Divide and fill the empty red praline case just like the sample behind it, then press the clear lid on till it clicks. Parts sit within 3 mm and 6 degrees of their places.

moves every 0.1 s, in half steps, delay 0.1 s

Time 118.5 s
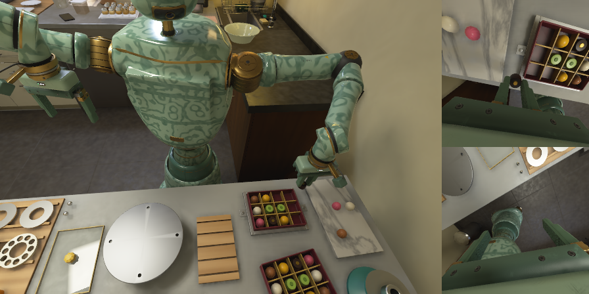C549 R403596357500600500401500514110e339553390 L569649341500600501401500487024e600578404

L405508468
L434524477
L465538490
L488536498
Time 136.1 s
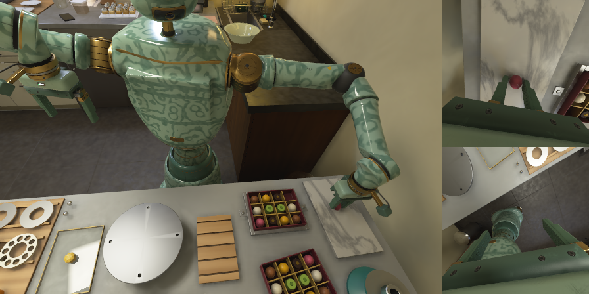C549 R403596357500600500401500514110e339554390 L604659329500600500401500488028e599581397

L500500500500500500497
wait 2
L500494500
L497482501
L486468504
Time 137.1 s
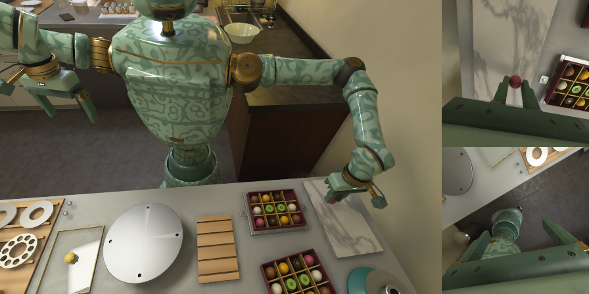C549 R403596357500600500401500514110e339554390 L594651331500600500401500488026e599578400

L402498521
L400500521
L404498520
L422508518
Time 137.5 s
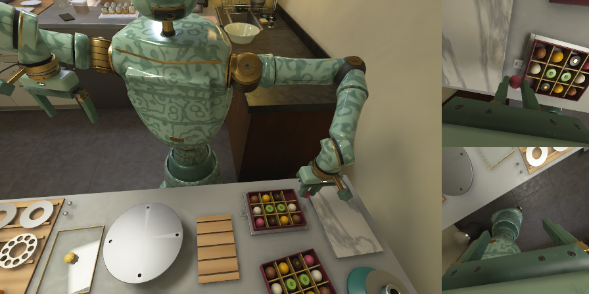C549 R403596357500600500401500514110e339554390 L573650335500600500401500488026e599577400

L454522512
L480528504
L493526502
L497516501
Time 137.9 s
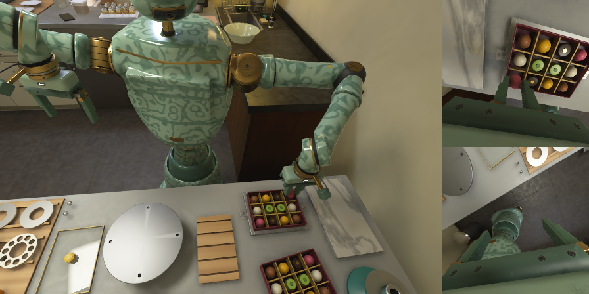C549 R403596357500600500401500514110e339554390 L564655337500600500401500488026e599580397

L499506502
L500502500
hold
hold
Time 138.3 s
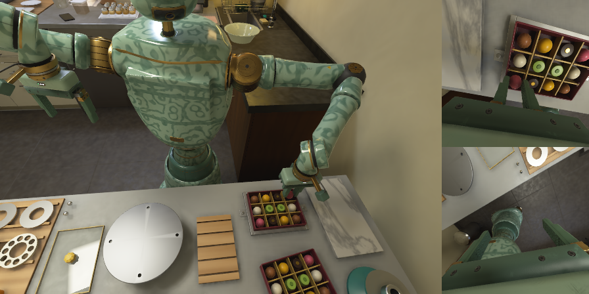C549 R403596357500600500401500514110e339554390 L564657337500600500401500488026e599580396

hold
L499500502500500500507
hold
hold
L502498501
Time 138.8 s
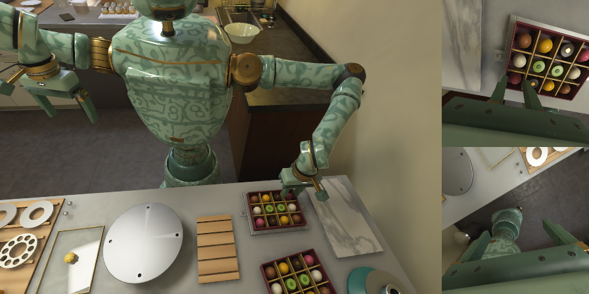C549 R403596357500600500401500514110e339554390 L564657337500600500401500488033e599580396

hold
hold
hold
L500488500
L500472500
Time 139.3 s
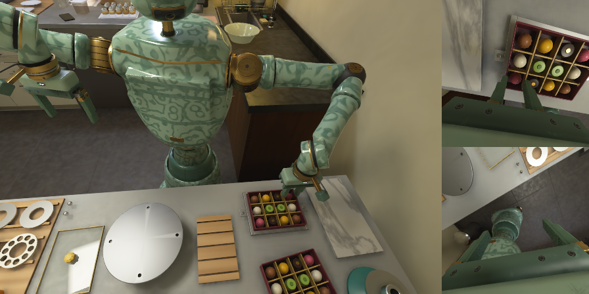C549 R403596357500600500401500514110e339554390 L564657337500600500401500488033e599580396

L500452500e502494513
L499438502e501494515
L499434502e501494511
L500438500e501494509
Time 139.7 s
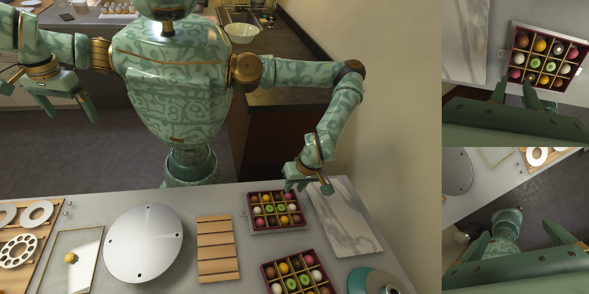C549 R403596357500600500401500514110e339554390 L564647337500600500401500488033e599579398

L500450500e501496504
L499468502
L500484500
hold
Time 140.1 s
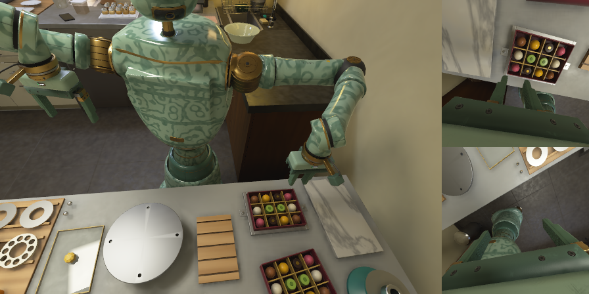C549 R403596357500600500401500514110e339554390 L564637337500600500401500488033e599578400

hold
hold
hold
B502498500
B506491500
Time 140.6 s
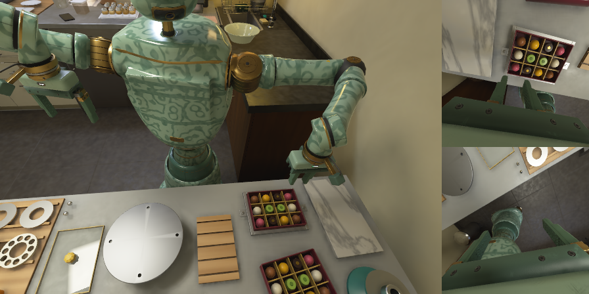C549 R403596357500600500401500514110e338554390 L564636337499600500401499488033e599578399

L498498499 B512481500
B518472500
B522466500
B524462500
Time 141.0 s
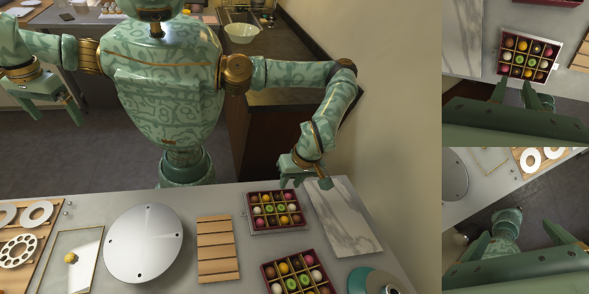C549 R392596353500600500401500514110e331553387 L554636332499600500401499488033e591578396

B525460499
B524461499
B522466500
B518473500
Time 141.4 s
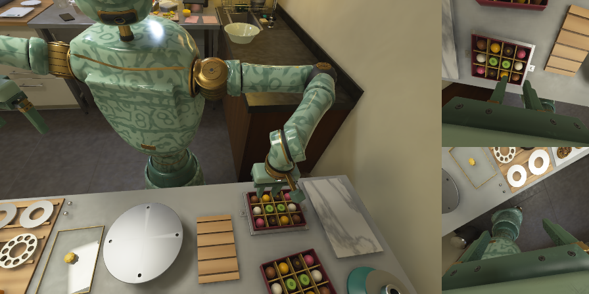C549 R374597345500600500401500515110e313554379 L536636324500600501401500488033e573578388

B512481500
B505491500
hold
hold
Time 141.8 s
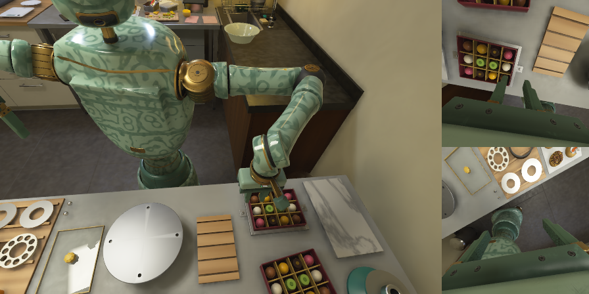C549 R367597342501600500401501515110e304554375 L528636321500600501401500488033e564578384

hold
hold
hold
hold
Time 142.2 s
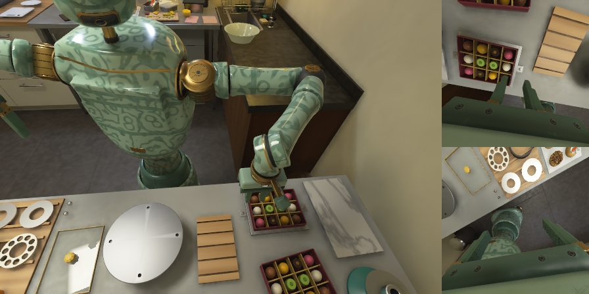C549 R367597342500600500401500515110e303554375 L529636321500600501401500488033e564578384

hold
hold
hold
L486500497500504500507
L471500492500510500500
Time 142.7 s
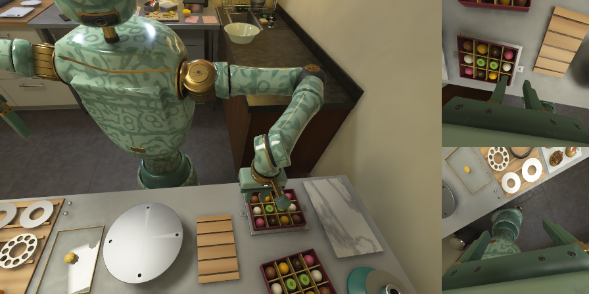C549 R367596342500600500401500515110e304554375 L529636321500600500401500488033e564578384

L446502486500520500500
L424504481500526500500
L409506475500532500500
L401506473500534500500
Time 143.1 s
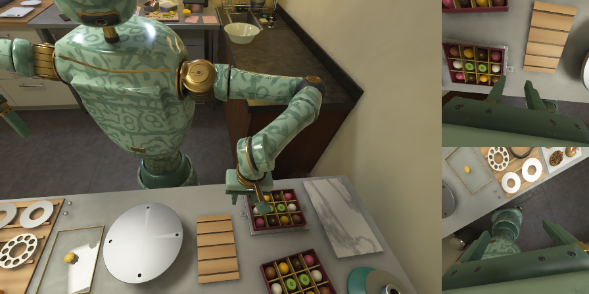C549 R367596342500600500401500515110e304554375 L518637318500600501400500501040e563583374

L397504474500536500500
L397504473497536501500
L399506474497536501500
L399506474500534500500
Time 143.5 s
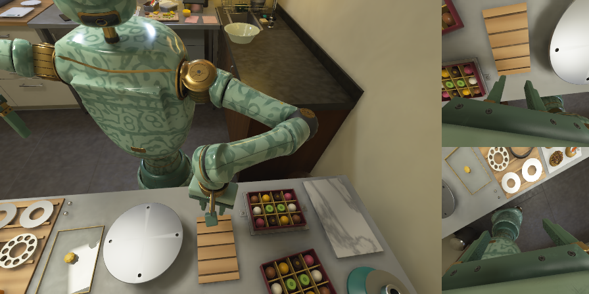C549 R367596342500600500401500515110e304553375 L494638311500600500405500531040e551597348

L397506473500536500500
L395504473499536502500
L397504473499536502500
L400504472499536502500
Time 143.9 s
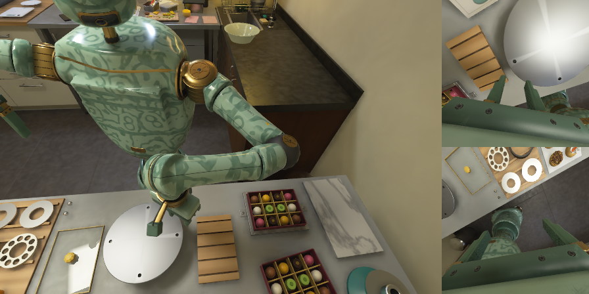C549 R367596342500600500401500515110e304553375 L474640306500600501415500552040e538600334

L400506472497536501500
L397506473497536501500
L399506474499534502500
L398504472499534502500
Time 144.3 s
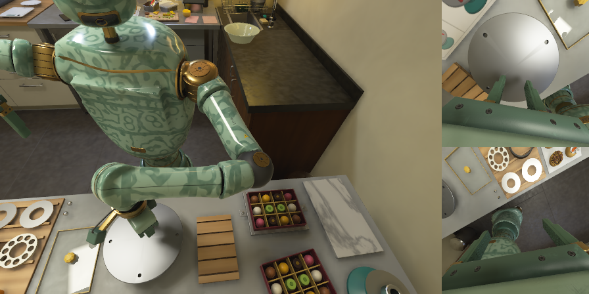C549 R367596342500600500401500515110e304553375 L449641299501600501435500576040e514599318

L400504472499536502500
L399506474499536502500
L400506472497534501500
L400506472497536501500
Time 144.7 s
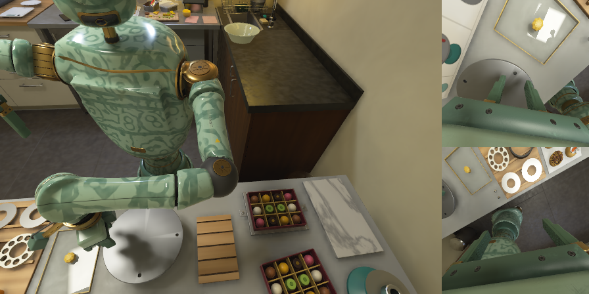C549 R367596342500600500401500515110e304553375 L430642294501600501454499589040e498597314

L400506472499536502500
L403508474499534502500e397498510
L429518480499524504500e422508512
L456528487499514504500
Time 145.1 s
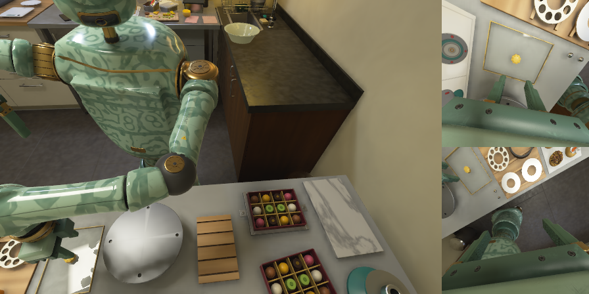C549 R367596342500600500401500515110e304553375 L408644288501600501479500598040e474594314

L482528492
L495524496
L500514500
hold
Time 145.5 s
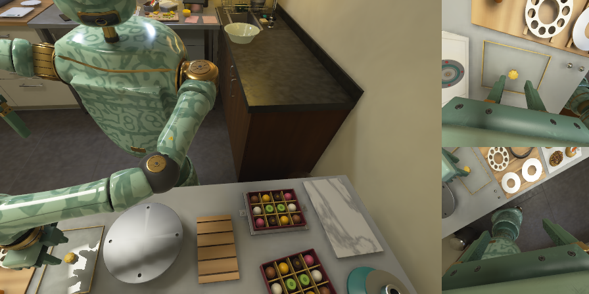C549 R367596342500600500401500515110e304553375 L402649286500600500485500599040e468596315

L502500501
hold
hold
hold
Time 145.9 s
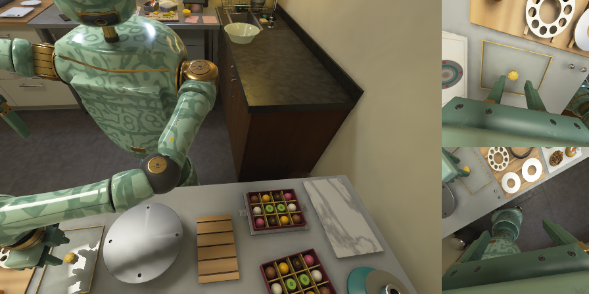C549 R367596342500600500401500515110e304553375 L402650286500600500485500599040e468597315

L503514497
L506528496
L506540496
L503544497500498500500
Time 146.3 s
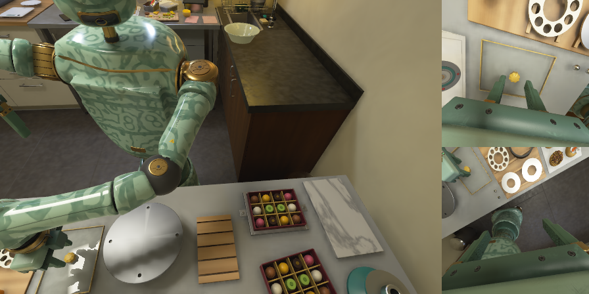C549 R367596342500600500401500515110e304553375 L403655285500600500485500599040e468600316

L501536498
L500522500
L502510501
hold
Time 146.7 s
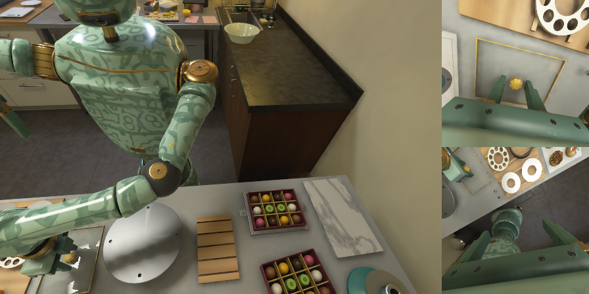C549 R367596342500600500401500515110e304553375 L403661285500600500484500599040e468603317

hold
L499498502
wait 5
L499500502500500500460
hold
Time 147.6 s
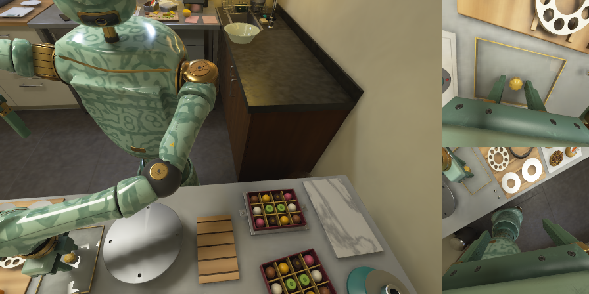C549 R367596342500600500401500515110e304553375 L403661285500600500484500599040e468603317

hold
L500498500
L500492500
L500478500
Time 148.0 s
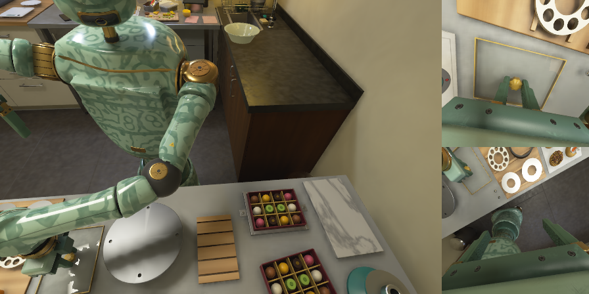C549 R367596342500600500401500515110e304553375 L403661285500600500484500599025e468603317

L499454502500496500500
L502426501500490500500
L513410505500482500500e517454487
L531408508500474500500e534460486
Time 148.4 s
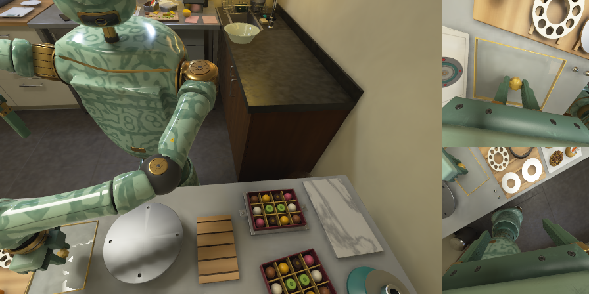C549 R367596342500600500401500515110e304553375 L403649285500600500479500598025e468598315

L558428516501470498500
L587464523501470498500
L607490528503470499500
L612500530502470501500
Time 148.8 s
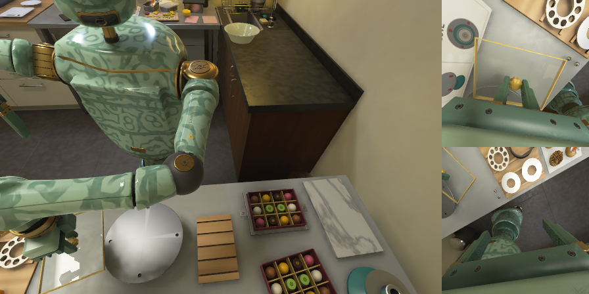C549 R367596342500600500401500515110e304554375 L417637289500600499458501591025e482592313

L610500531503470499500
L612500532503470499500e606518523
L610500531503470499500
L611502529501470498500
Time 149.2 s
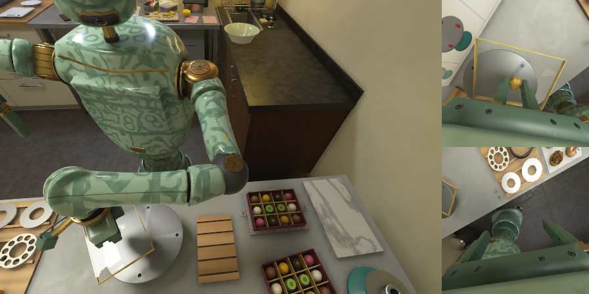C549 R367596342500600500401500515110e303553375 L444637296499600500437500578025e512596317

L611502529501470498500
L610500531503470499500
L610500531503470499500
L610500531501470498500
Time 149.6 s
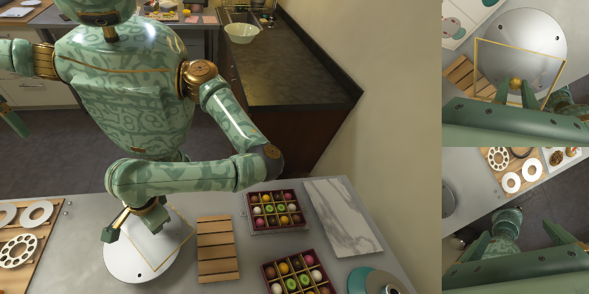C549 R367596342500600500401500515110e304554375 L464637301499600500423500564025e528597325

L612500532501470498500
L611500529503470499500
L610500531503470499500
L610500531500470500500
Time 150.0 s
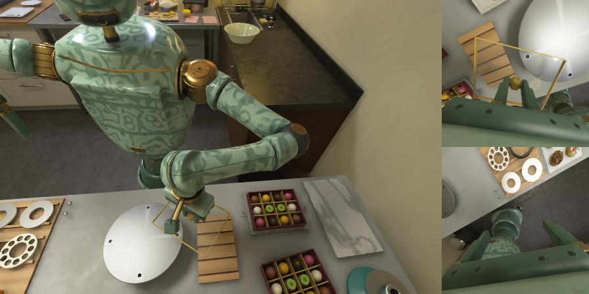C549 R367596342500600500401500515110e304553375 L488637308500600500411500545025e547595342

L610500531500470500500
L611500529501470498500
L609500528501470498500
L609498528501470498500
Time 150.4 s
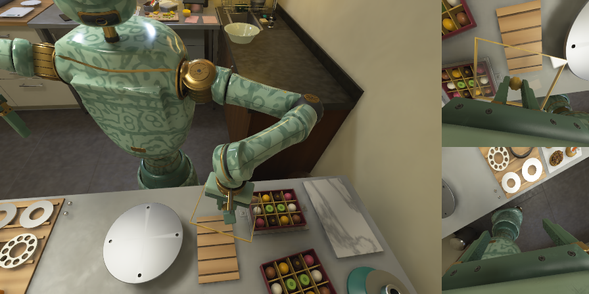C549 R367596342500600500401500515110e304553375 L511638314500600500403500524025e560588364

L608498530500470500500
L608500530500472500500
L609502528501472498500
L604510529501470498500
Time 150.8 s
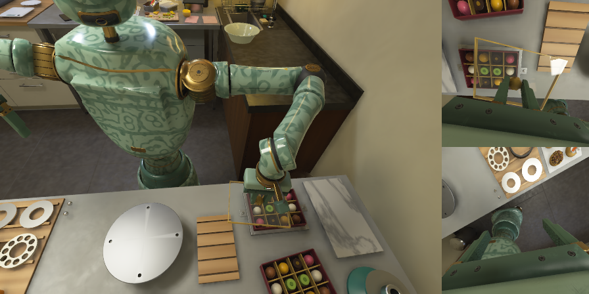C549 R367596342500600500401500515110e304553375 L535638321500600500400500502025e564578384

L583524524500476500500
L552542515500486500500
L523546506501494498500e501510503
L506536500
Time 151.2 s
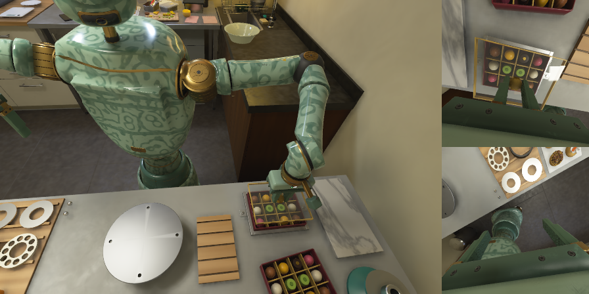C549 R367596342500600500401500515110e304554375 L551646325500600500401500487025e564574393

L500520500
hold
L499502502
hold
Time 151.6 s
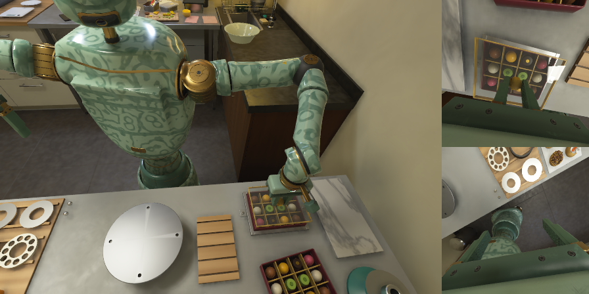C549 R367596342500600500401500515110e304554375 L551648325500600500401500487025e564574393

hold
hold
hold
L497506501
L497514501497500501500
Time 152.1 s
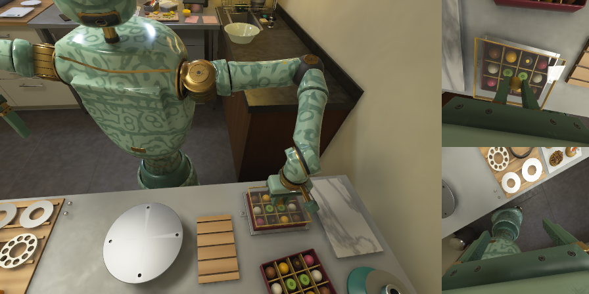C549 R367596342500600500401500515110e304554375 L551649325500600500401500487025e564574393

L497518501
L500516500
L500512500
L500506500
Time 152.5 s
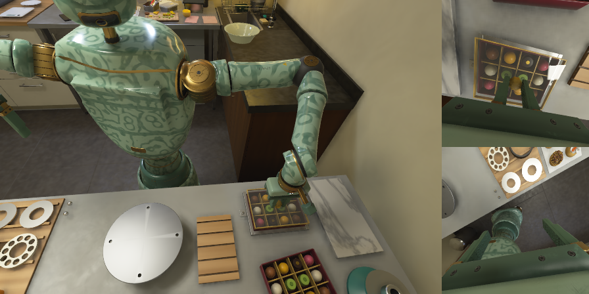C549 R367596342500600500401500515110e304554375 L550653325500600499401500487025e564575392

L499504502
L499504502
L500504500
L500504500
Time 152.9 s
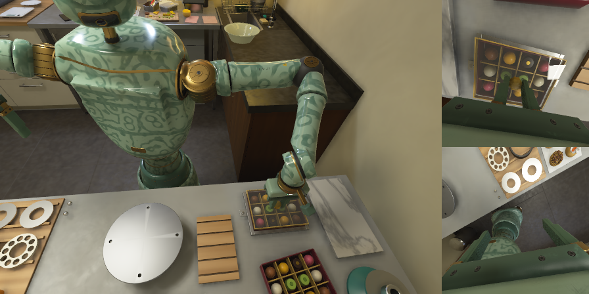C549 R367596342500600500401500515110e304554375 L550654325500600499401500487025e564575392

L500504500
L499502502
hold
hold
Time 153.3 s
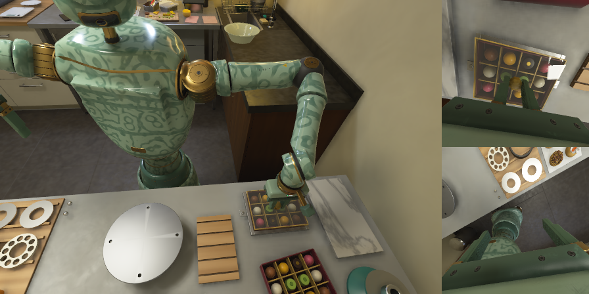C549 R367596342500600500401500515110e304554375 L550655325500600499401500487025e564575392

hold
L500504500
L500508500
L500510500
L500512500
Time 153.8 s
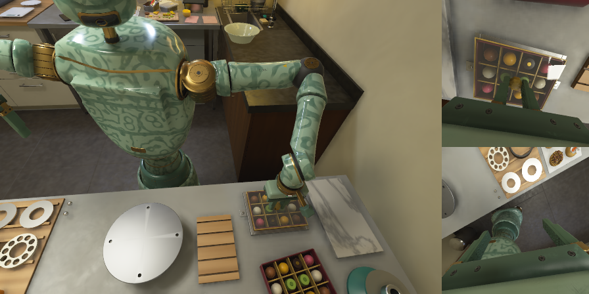C549 R367596342500600500401500515110e304554375 L550656325500600499401500487025e564576391

L500516500
L500518500
L500518500
L500520500
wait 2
L500512500
L500506500
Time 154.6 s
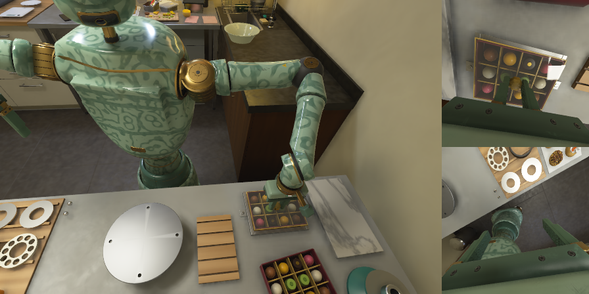C549 R367597342500600500401500515110e304554375 L551656325500600499401500487025e564576391

L500500500
L500496500
L500494500
L500492500
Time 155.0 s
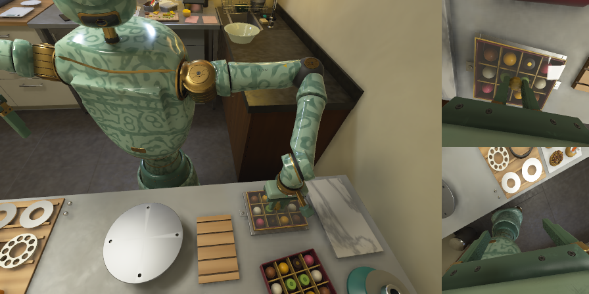C549 R367596342500600500401500515110e304554375 L551656325500600499401500487025e564575391

hold
L500494500500500500500
hold
hold
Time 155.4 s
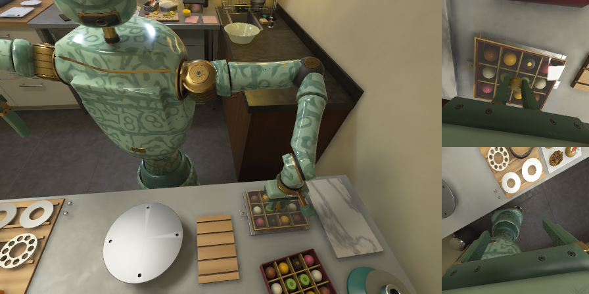C549 R367596342500600500401500515110e304554375 L551655325500600500401499487025e564575391

L499500502
L499502502
L499502502
L498502499
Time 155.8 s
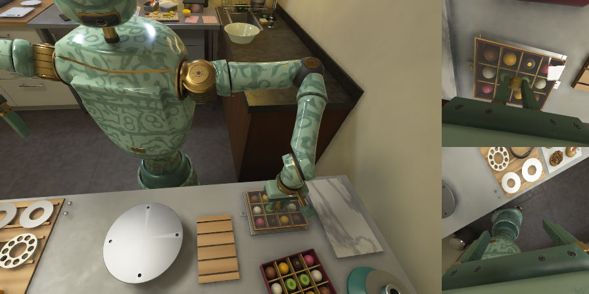C549 R367596342500600500401500515110e304554375 L551656325500600500401500487025e564575391

hold
hold
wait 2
L499500502500500500515
hold
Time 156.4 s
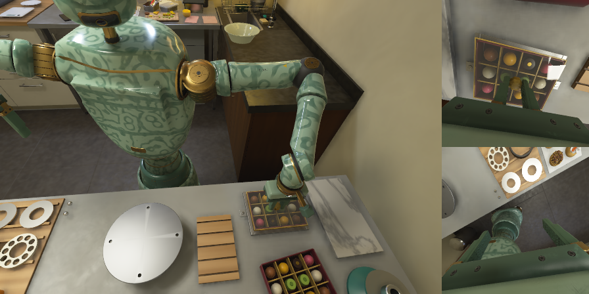C549 R367596342500600500401500515110e304554375 L550656325500600499401500487025e564575391

hold
hold
L500496500
L500486500
L500472500
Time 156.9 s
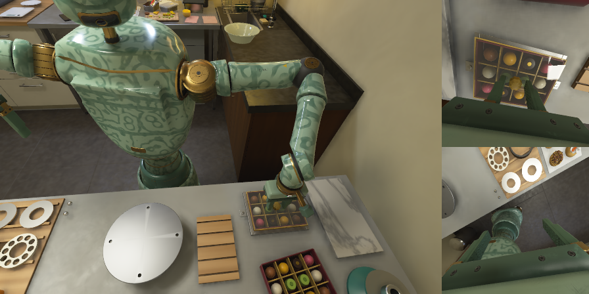C549 R367596342500600500401500515110e304554375 L550656325500600499401500487040e564575391

L499452502
L502436501502500501500e499494515
L502436501
L500446500
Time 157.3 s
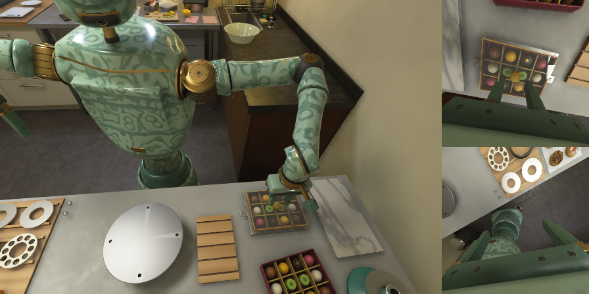C549 R367596342500600500401500515110e304554375 L550646325500600500401500487040e564574394

L499462502
L500474500
L500484500
L500490500
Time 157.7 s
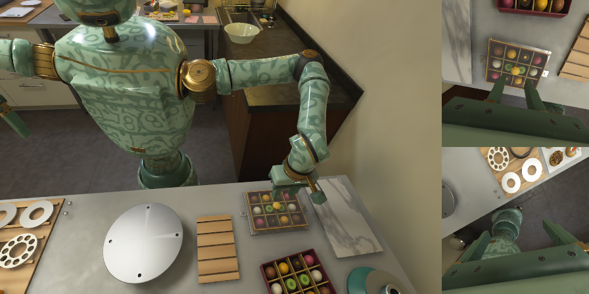C549 R367596342500600500401500515110e304553375 L550637325500600500401500487040e563572395

hold
hold
hold
hold
